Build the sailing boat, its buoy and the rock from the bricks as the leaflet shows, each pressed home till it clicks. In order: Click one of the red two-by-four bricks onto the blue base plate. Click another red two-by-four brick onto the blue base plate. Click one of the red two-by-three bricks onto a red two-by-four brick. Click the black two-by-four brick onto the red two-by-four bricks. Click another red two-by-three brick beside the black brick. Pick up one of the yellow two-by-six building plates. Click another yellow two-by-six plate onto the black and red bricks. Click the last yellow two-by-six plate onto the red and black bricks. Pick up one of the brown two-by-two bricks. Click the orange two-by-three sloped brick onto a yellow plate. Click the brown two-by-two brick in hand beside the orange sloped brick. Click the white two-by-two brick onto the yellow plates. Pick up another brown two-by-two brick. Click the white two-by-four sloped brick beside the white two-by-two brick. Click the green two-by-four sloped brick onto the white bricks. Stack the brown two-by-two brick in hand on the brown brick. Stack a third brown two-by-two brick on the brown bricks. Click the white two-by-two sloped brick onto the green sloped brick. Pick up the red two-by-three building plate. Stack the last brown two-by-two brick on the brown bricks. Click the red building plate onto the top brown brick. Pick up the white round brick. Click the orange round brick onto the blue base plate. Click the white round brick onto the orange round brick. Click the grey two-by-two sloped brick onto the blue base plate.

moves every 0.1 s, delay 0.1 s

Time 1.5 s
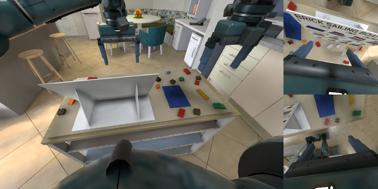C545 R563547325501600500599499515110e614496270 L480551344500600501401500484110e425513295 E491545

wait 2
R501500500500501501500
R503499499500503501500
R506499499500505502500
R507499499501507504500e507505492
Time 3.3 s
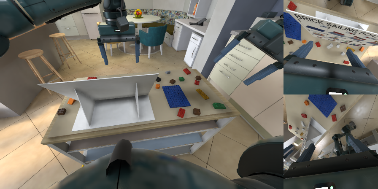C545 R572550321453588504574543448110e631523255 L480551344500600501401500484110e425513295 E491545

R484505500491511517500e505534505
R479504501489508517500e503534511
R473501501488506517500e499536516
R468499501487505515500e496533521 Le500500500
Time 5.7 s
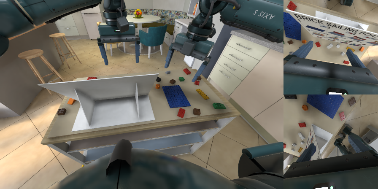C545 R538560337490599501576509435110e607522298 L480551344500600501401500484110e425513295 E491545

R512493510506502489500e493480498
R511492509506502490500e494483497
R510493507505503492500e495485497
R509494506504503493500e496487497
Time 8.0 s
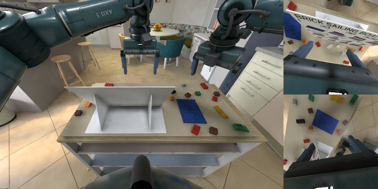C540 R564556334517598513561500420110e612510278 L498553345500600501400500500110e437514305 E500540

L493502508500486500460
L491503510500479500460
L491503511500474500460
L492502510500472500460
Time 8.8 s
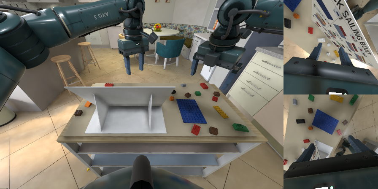C540 R564556334517598513561500420110e612510278 L491555353500600500426500432046e436515305 E500540

L494502507500471500500
L494502508500471500500
L494501508500472500500
L495501507500477500500
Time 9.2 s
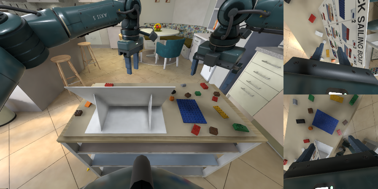C540 R564556334517598513561500420110e612510278 L489555356500600500462500407045e436515305 E500540

L495502506500483501500
L497502504500491501500
L499501501500497500500
L500500500
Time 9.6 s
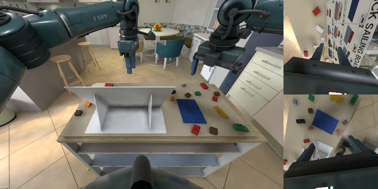C540 R564556334517598513561500420110e612510278 L487556358500600500478500402045e436515305 E500540

hold
hold
B501499496
B502496488
B504493479
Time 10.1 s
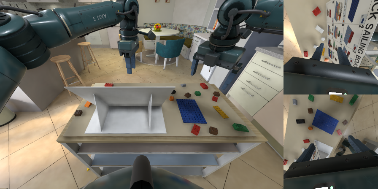C540 R564556334517598513561500420110e613510278 L487556358500600500478500402045e437515306 E500540

B506490470
B507487462
B508485455
B509483448
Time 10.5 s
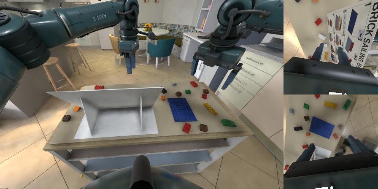C540 R564556334517598513561500420110e612510278 L487556358500600500478500403045e436515305 E500540

B510480442
B512478436
B512477431
B513475426
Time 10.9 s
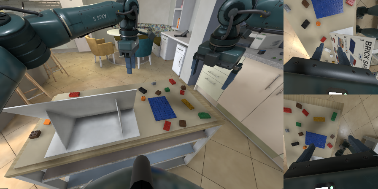C540 R564556334517598513561500420110e612510278 L487556358500600500478500403045e436515305 E500540

B513474423
B513473421
B513473420
R500500499500500499500 B514472419
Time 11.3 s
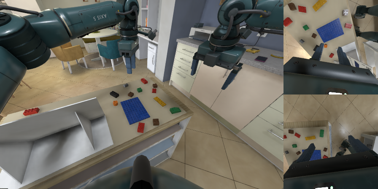C540 R564556334517598513561500420110e612510278 L487556358500600500478500403045e436515305 E500540

R500500500 B514473419
B514473420
B513474422
B513475426
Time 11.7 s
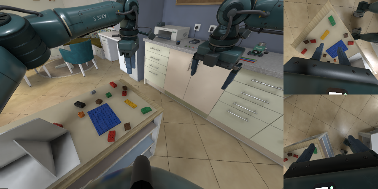C540 R564556334518598513561500420110e611510278 L487556358500600499478499403045e436515305 E500540

B512476430
B511478435
B510480441
B509482447
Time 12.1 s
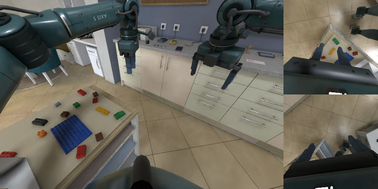C540 R564556334517598513561500420110e613510277 L487556358500600500478499403045e439515307 E500540

B509485454
B507488462
B506490469
B504492477
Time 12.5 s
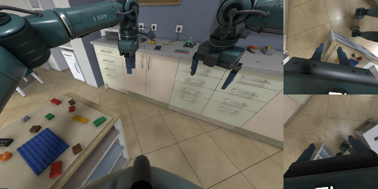C540 R564556334517598513561500420110e611510278 L487556358500600500478500403045e436515305 E500540

B503495486
hold
hold
hold
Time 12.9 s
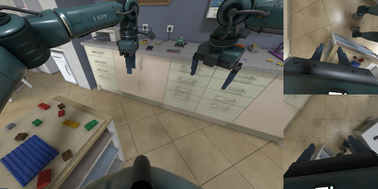C540 R564556334517598513561500420110e611510278 L487556358500600500478500403045e436515305 E500540

hold
hold
hold
hold
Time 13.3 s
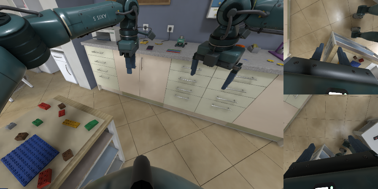C540 R564556334518598513561500420110e611510279 L487556358500600500478500403045e436515305 E500540

B502499501
B506496504
B513493508
B521489512
B529485516
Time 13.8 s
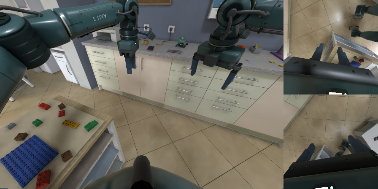C540 R564556334518598513561500420110e611510279 L487556358500600500478500403045e436515306 E500540

B535481520
B541478523
B546476526
B551473528
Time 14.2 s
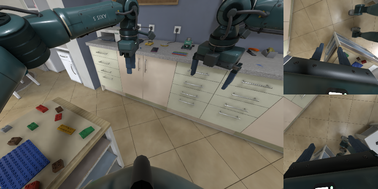C540 R564556334518598513561500420110e612510283 L487556358500600500478500403045e436515308 E500540

B555471531
B558470533
B560469534
B562468535
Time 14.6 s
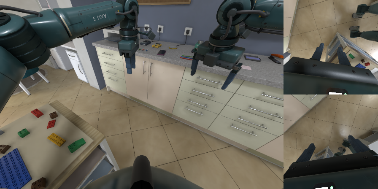C540 R564556334518598513561500420110e612510284 L487556358500600500478500403045e437515308 E500540

B562468535
B562469535
B561469534
B558470533
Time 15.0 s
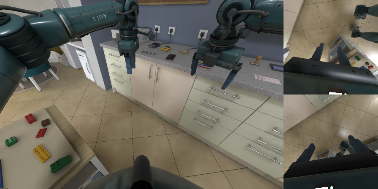C540 R564556334518598513561500420110e611510279 L487556358500600500478500403045e436515305 E500540

B555471532
B552473530
B547475527
B542478523
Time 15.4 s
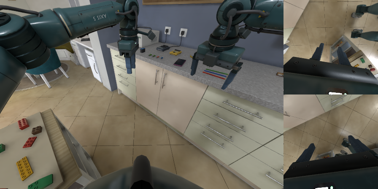C540 R564556334518598513561500420110e611510279 L487556358500600500478500403045e436515305 E500540

B536481520
B530484517
B523488514
B516492509
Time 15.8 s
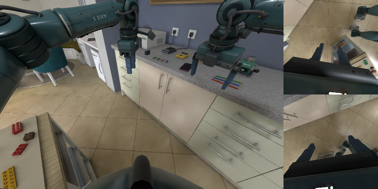C540 R564556334518598513561500420110e611510278 L487556358500600500478500403045e436515305 E500540

B508495505
hold
hold
hold
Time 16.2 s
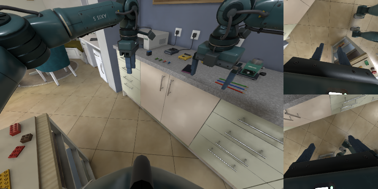C540 R564556334518598513561500420110e611510278 L487556358500600500478500403045e436515305 E500540

hold
hold
hold
hold
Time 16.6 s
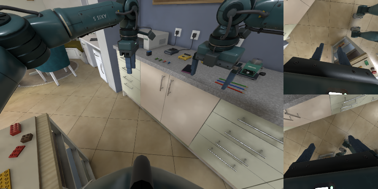C540 R564556334518598513561500420110e611510279 L487556358500600500478500403045e436515305 E500540

B502499503
B507496514
B516492530
B525489546
B532486557
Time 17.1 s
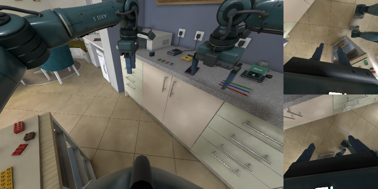C540 R564556334518598513561500420110e611510279 L487556358500600500478500403045e436515306 E500540

B536484565
B538483568
B536484565
B533486559
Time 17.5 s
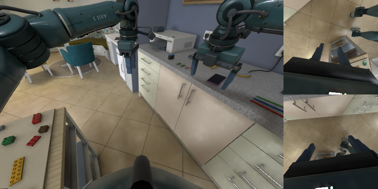C540 R564556334518598513561500420110e611510283 L487556358500600500478500402045e435515306 E500540

B527489549
B519492536
B510495519
hold
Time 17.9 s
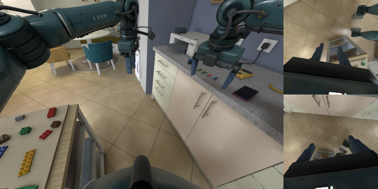C540 R564556334518598513561499420110e611510279 L487556358500600499478500402045e436515305 E500540

hold
hold
hold
hold
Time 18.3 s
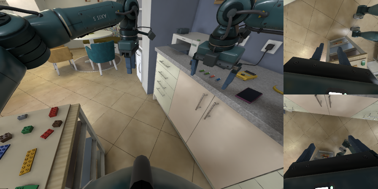C540 R564556334518598513561500420110e611510279 L487556358500600500478500403045e436515305 E500540

hold
hold
B504498507
B510496519
B518493533
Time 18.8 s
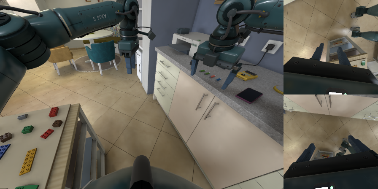C540 R564556334518598513561500420110e611510279 L487556358500600500478500403045e436515306 E500540

B525490545
B531487555
B535486564
B538485570
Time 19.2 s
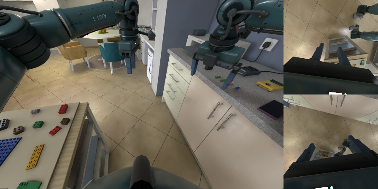C540 R564556334518598513561500420110e611510279 L487556358500600500478500402045e436515306 E500540

B541485573
B541485574
B539485572
B537486567
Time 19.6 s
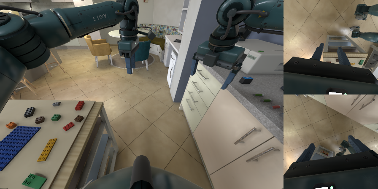C540 R564556334518598513561500420110e611510278 L487556358500600500478500402045e436515305 E500540

B533487560
B528489551
B522491540
B515494527
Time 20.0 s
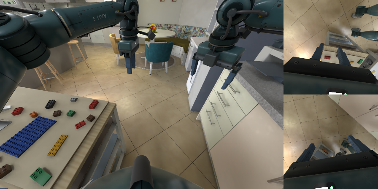C540 R564556334518598513561500420110e611510278 L487556358500600500478500402045e436515305 E500540

B507497513
hold
hold
hold
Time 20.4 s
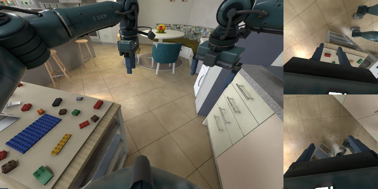C540 R564556334518598513561500420110e611510278 L487556358500600500478500403045e436515305 E500540

hold
hold
hold
L493506501500500500532
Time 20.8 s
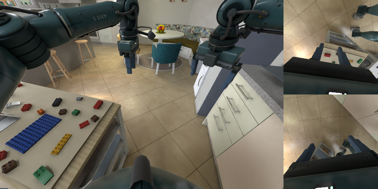C540 R564556334518598513561500420110e611510279 L487556358500600500478500403045e436515305 E500540

L485514503
L474524505
L466531506
L462534507
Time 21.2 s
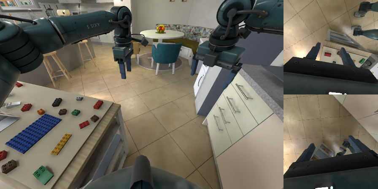C540 R564556334518598513561500420110e611510279 L479564360500600500478500402069e430518306 E500540

L461536507
L461536507
L461536507
L461535507
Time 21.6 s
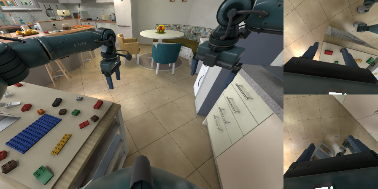C540 R564556334518598513561500420110e611510279 L462579363500600500478500402077e417526304 E500540

L461535507
L461536507
L461536508
L461536508
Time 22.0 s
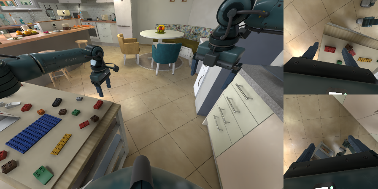C540 R564556334518598513561500420110e611510279 L442597366500600500478500402077e406536301 E500540

L463536507
L470533505
L479528504
L490518502
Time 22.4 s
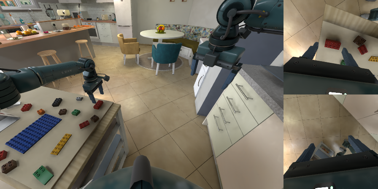C540 R564556334518598513561500420110e611510279 L430610368500600499478499402077e404542300 E500540

L497509501
hold
L501501500
hold
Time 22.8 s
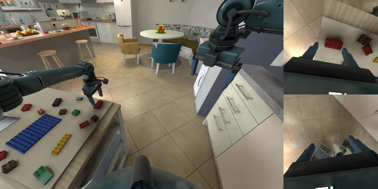C540 R564556334518598513561500420110e611510279 L428614369500600500478500402077e404545300 E500540

hold
hold
L499503495
L499507491500500499500
L499513493e494501495
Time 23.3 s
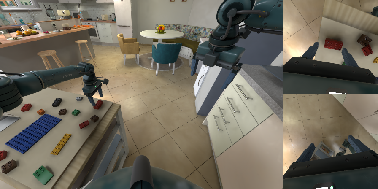C540 R564556334518598513561500420110e611510279 L428615368500600500478500403077e403545299 E500540

L500516497
L500513500
L500509500
L500504500
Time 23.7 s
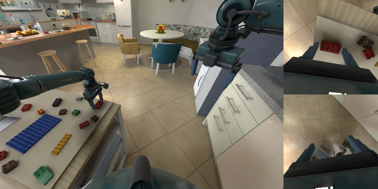C540 R564556334518598513561500420110e611510279 L428621366500600500478500403077e402547299 E500540

hold
hold
L500500500500500500460
L500500500500500500460
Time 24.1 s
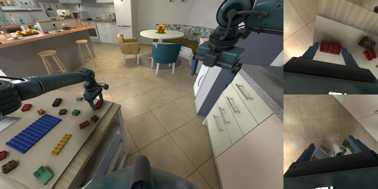C540 R564556334518598513561500420110e611510279 L428622366500600500478500403076e402547299 E500540

L500500500500500500460
L500500500500500500460
L500500500500500500490
L500500500500500500490
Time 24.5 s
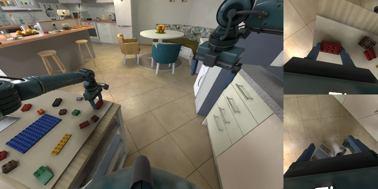C540 R564556334518598513561500420110e611510279 L428622366500600500478500403062e402547299 E500540

L500496500500500500490
L500489500
L495483497500498500500
L487481492500494500500
L479483487500489500500
